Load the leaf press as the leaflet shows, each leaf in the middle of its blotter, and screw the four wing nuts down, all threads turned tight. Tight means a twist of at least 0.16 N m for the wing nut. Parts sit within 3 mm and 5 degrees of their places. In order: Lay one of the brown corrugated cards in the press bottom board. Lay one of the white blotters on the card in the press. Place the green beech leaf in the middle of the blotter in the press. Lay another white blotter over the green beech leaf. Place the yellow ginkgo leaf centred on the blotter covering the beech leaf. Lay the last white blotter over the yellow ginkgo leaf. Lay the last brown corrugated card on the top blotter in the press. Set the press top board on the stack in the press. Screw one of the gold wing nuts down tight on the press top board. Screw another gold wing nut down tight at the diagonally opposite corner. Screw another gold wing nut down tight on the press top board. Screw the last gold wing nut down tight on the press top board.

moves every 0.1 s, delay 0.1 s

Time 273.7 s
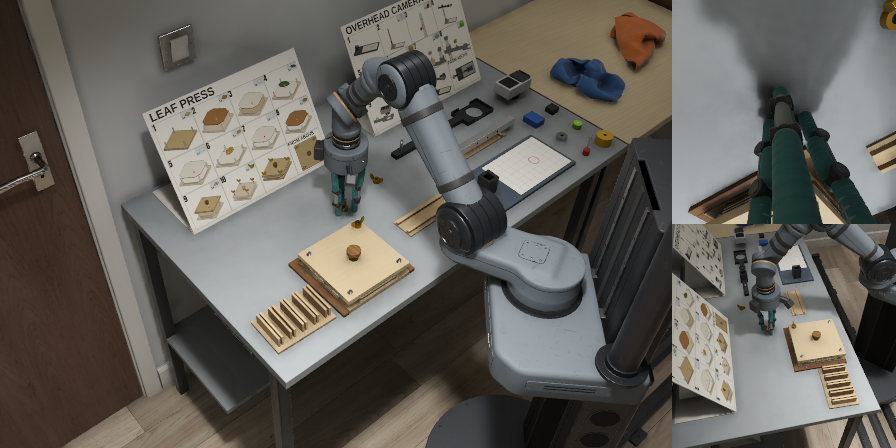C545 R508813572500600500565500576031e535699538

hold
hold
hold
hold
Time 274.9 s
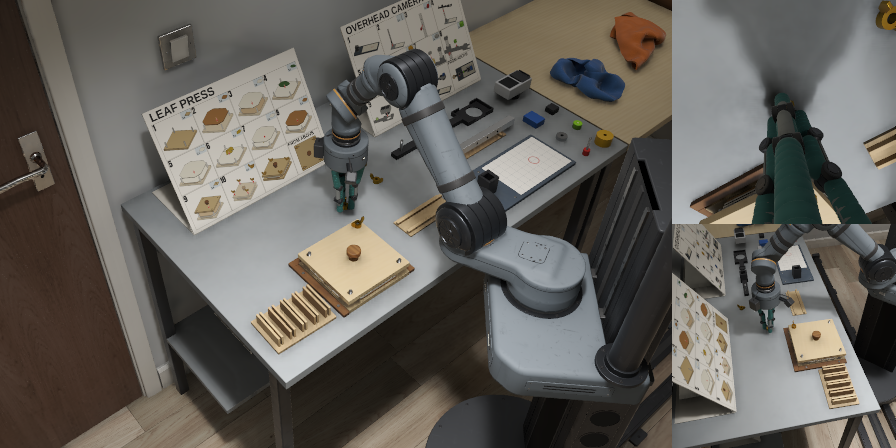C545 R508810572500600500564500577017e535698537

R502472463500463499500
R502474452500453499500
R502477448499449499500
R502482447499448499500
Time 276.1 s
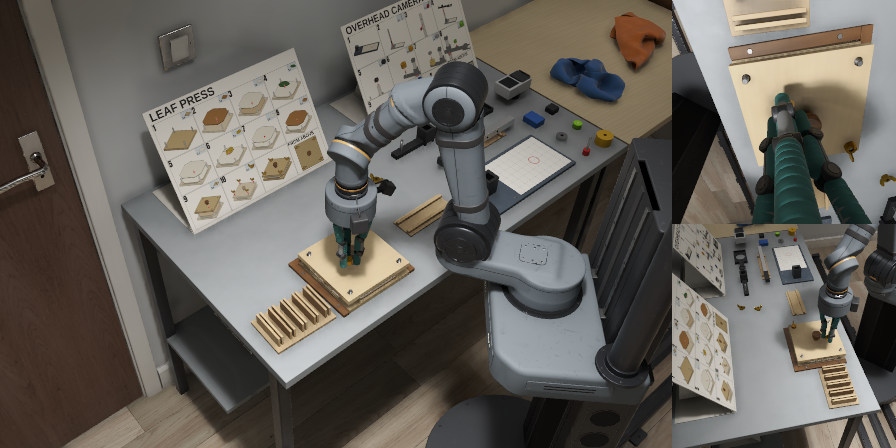C545 R510793508500600501402500518017e550678495

R501509472499472500500
R500507486499485500500
R500502495
hold
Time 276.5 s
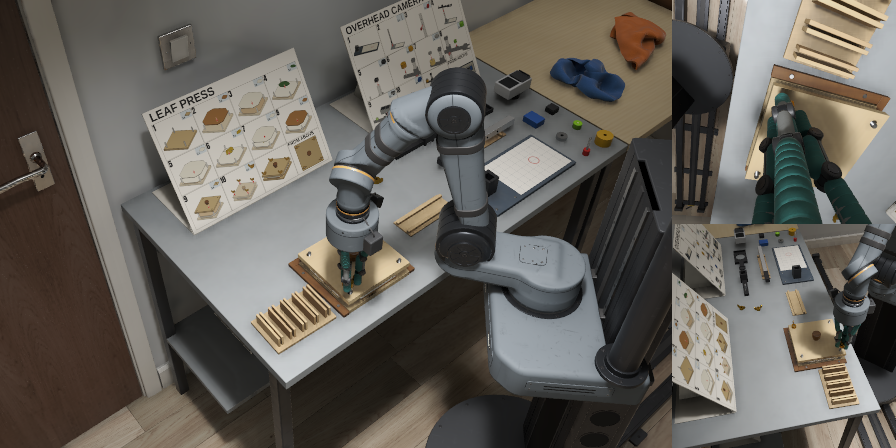C545 R510795498500600500402500482017e550678491

hold
R500507501
R501513502
R501512502
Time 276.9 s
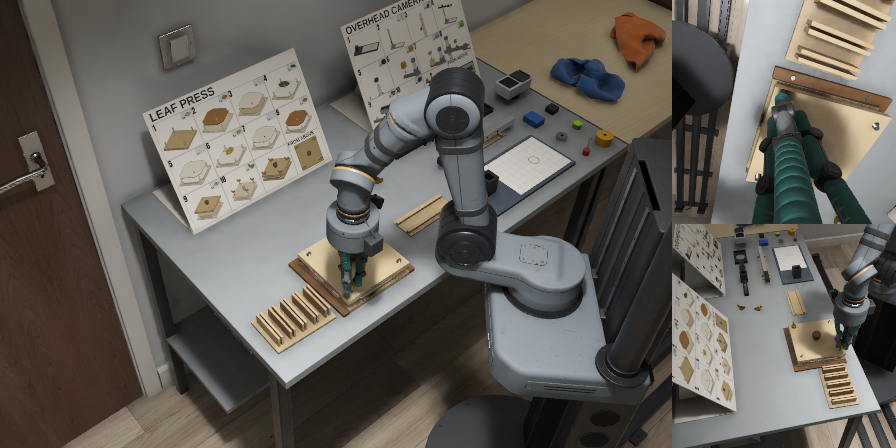C545 R510797498500600500401500483017e549678491

R500507501500500500500
R500505500
R500505500
R500504500
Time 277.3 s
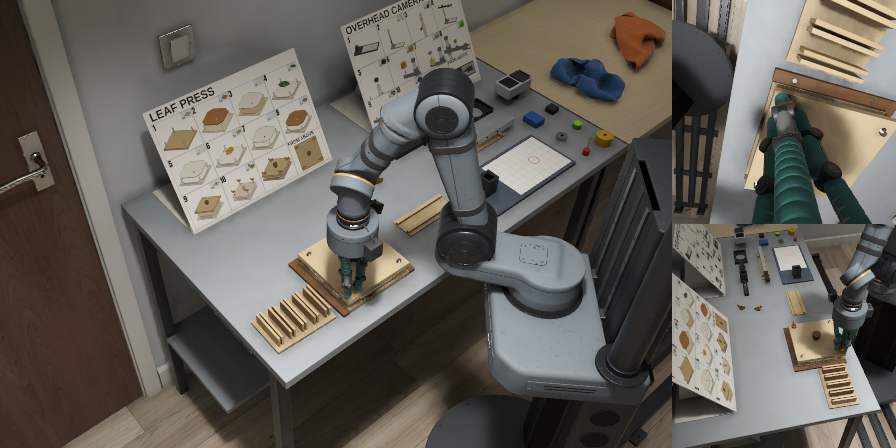C545 R510801499500600500401500483017e545679492

R500505500
R500506500
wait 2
R500506500500516500500
R500506499500533500500
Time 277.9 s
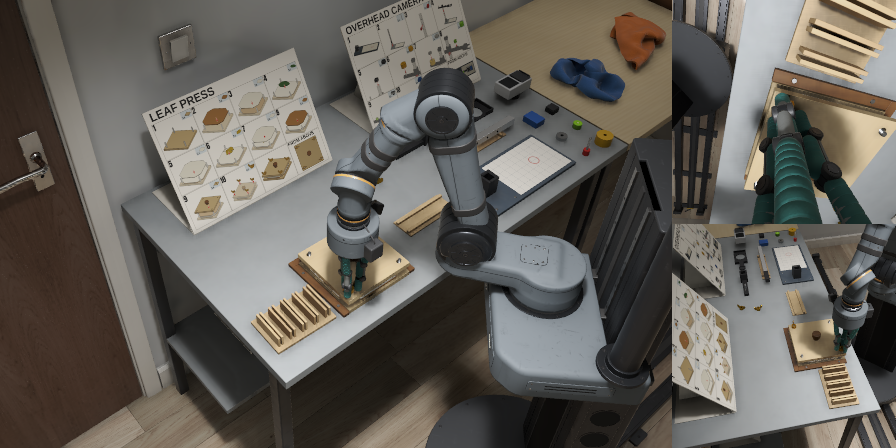C545 R510801499500600500401500483017e545679492

R500506499499540499500
R501506499499539499500
R501506499499530500500
R502506498499519500500
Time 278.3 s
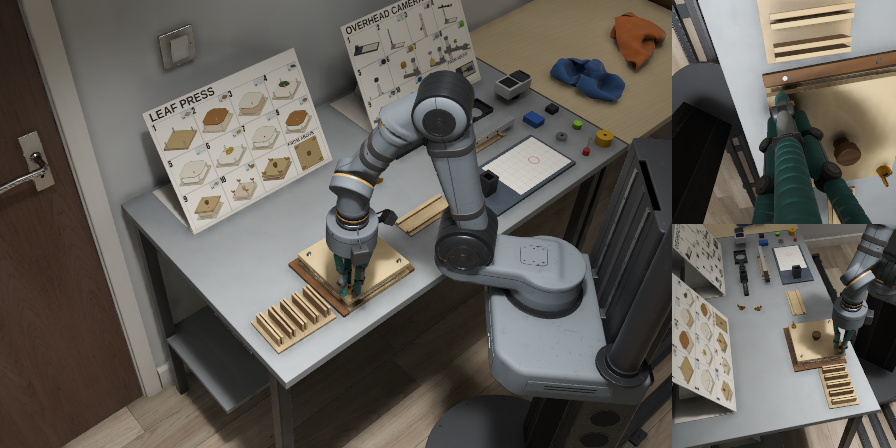C545 R510801499500600501406499534017e544679490

R502506498499509499500
hold
hold
R502506498499522499500
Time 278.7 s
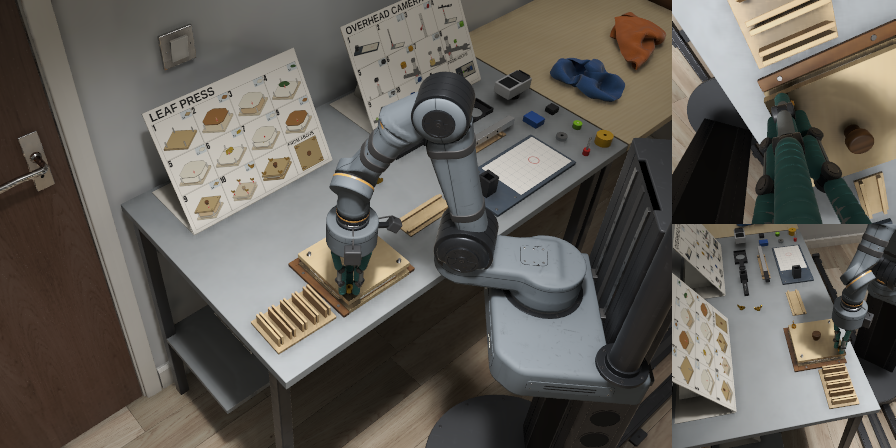C545 R510801499499600501413499550017e544679489

R502506498499544499500
R502506498499552499500
R502506497499552500500
R502506497499553500500
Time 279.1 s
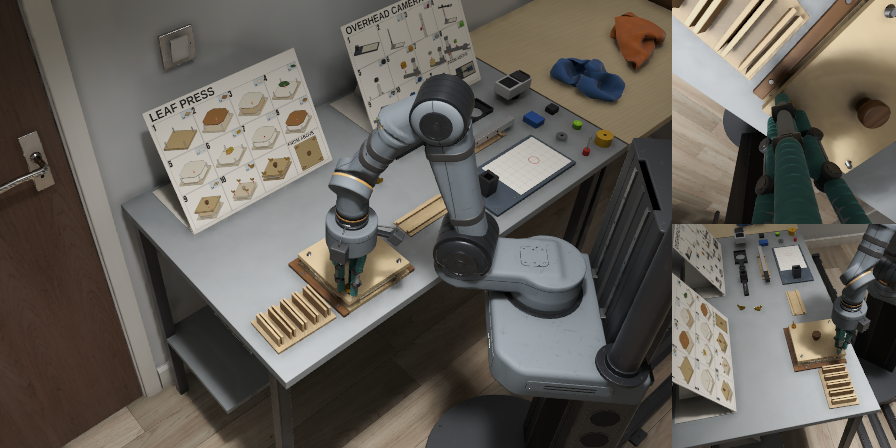C545 R510801499500600501456499590017e543679487

R502506497499553500500
R501506497499553500500
R501506497499553500500
R501506497499553500500
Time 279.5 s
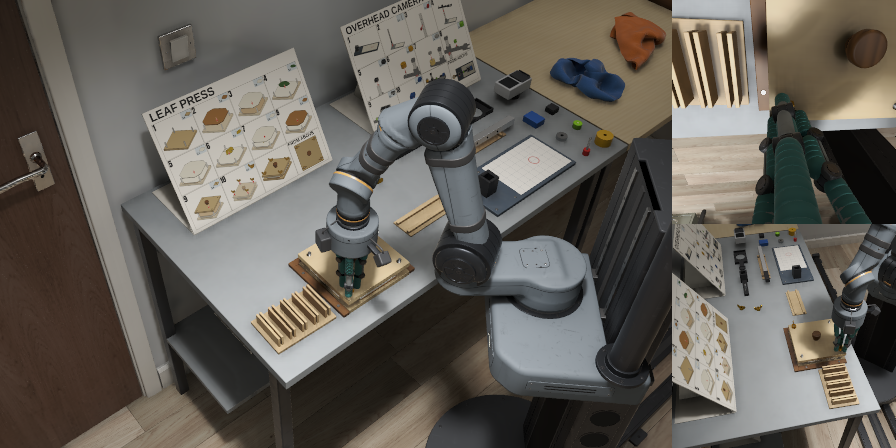C545 R510801499499600501531499595017e543679484

R501506497499553500500
R501506497499553500500
R500506496499552500500
R500506496499552500500
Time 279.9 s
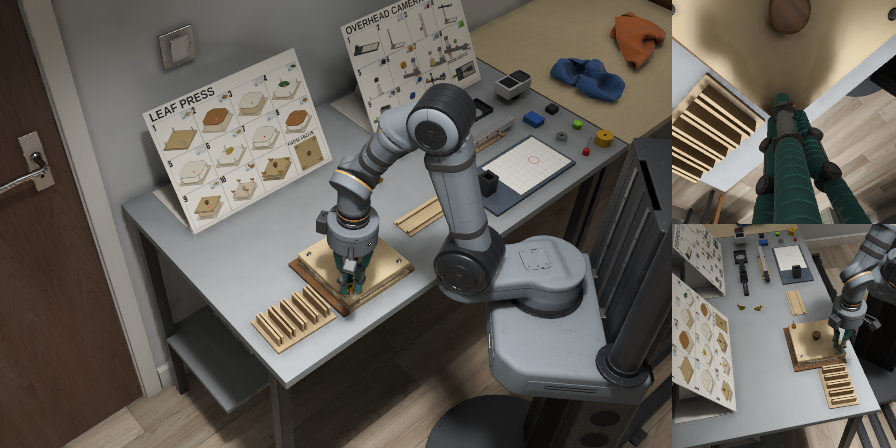C545 R510801500500600501584500554017e543680482

R500506497499553500500
R500506497499553500500
R499506497500553500500
R498506497500553500500
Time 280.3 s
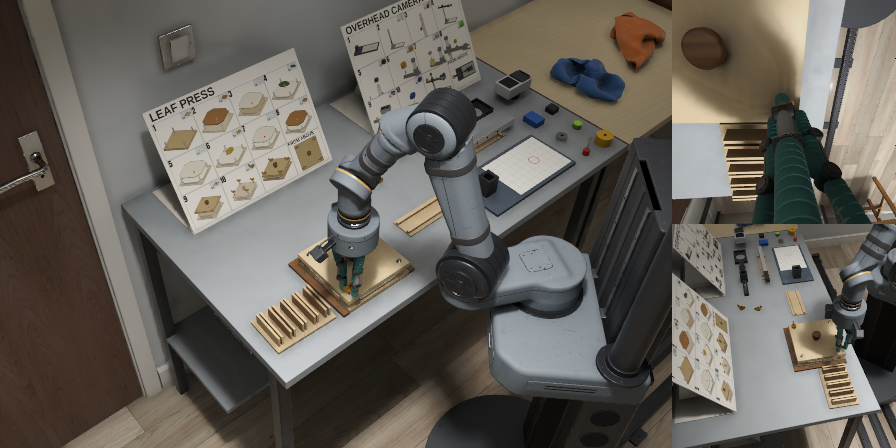C545 R511801499500600500598500480017e542681480

R498506497500552500500
R499506499500552500500
R500504499500553501500
R500504499501553500500
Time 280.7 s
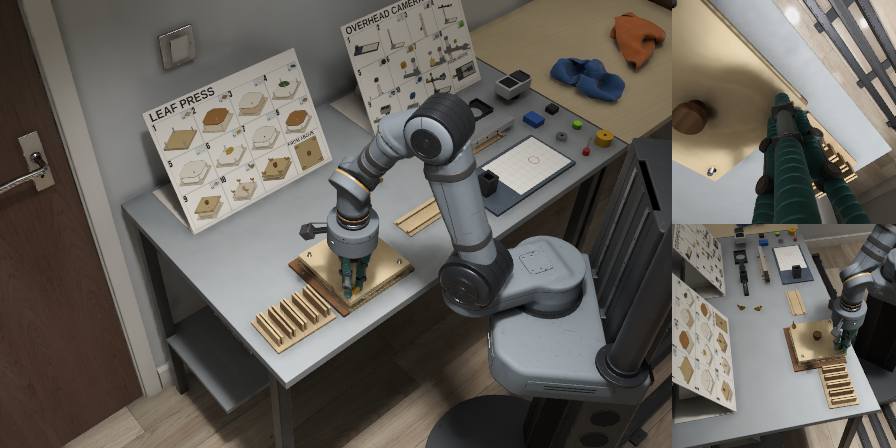C545 R510801499500600499556499417017e542681479

R500504499501550500500
R499504499500536500500
R499504499500521500500
R499504499501510499500
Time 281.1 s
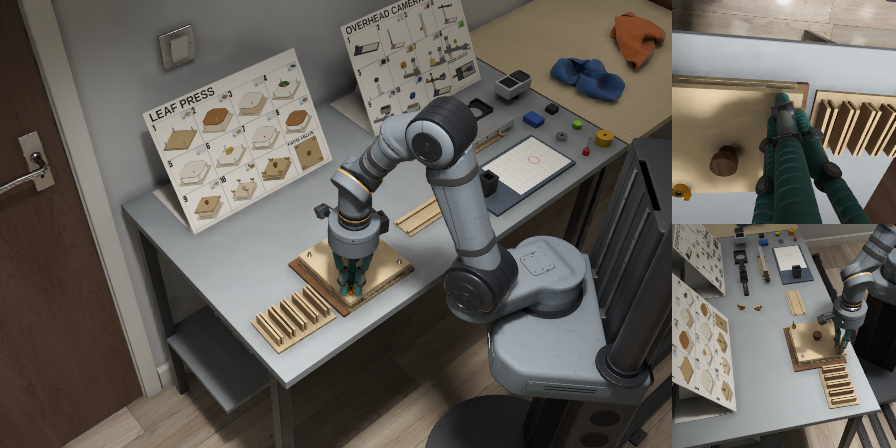C545 R510801499499600500492499400017e542682477

hold
hold
R499504499500500500500
hold
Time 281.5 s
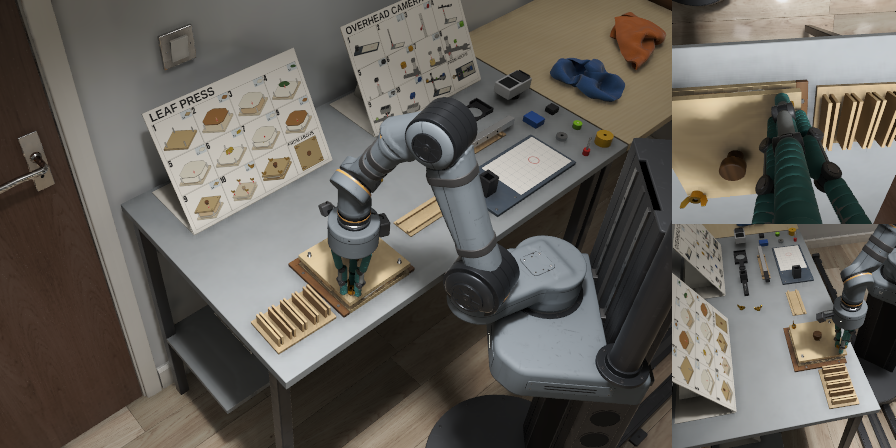C545 R510801499500600500483500401017e542682477

hold
R499503499500508500500
R499503500500516500527
R499502500500517499500
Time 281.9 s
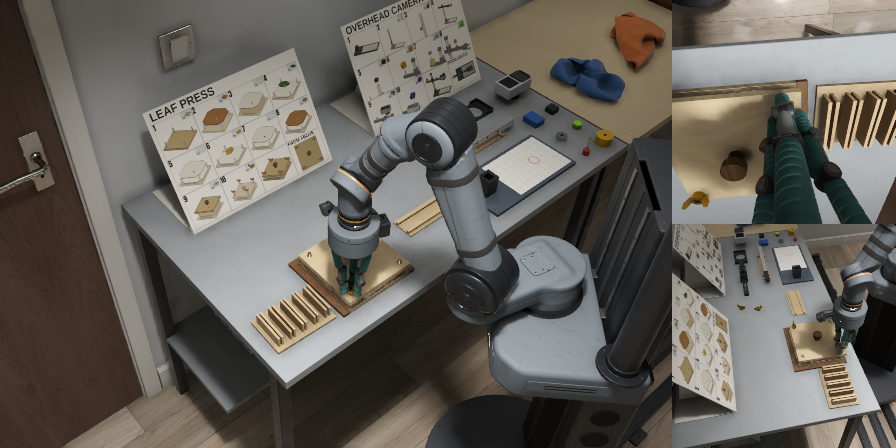C545 R511801499500600500478500402017e542682477

R499501500500514500500
R500499500500508500500
hold
hold
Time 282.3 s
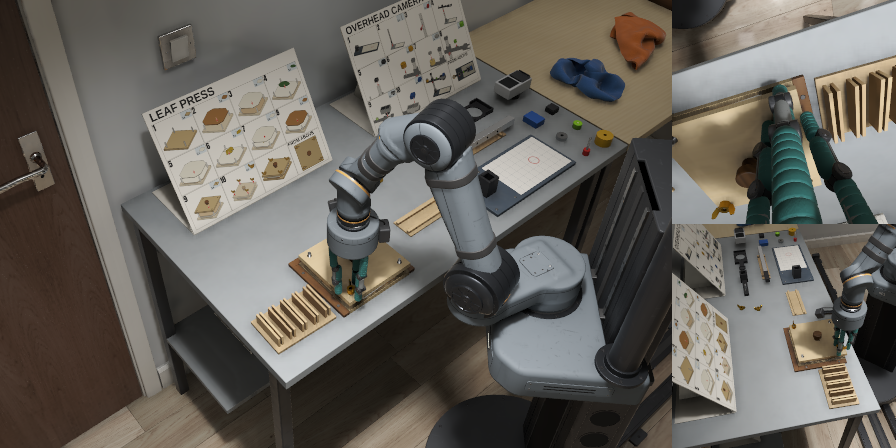C545 R510801499500600500459500409044e542683477

hold
hold
hold
R500500500500477500500
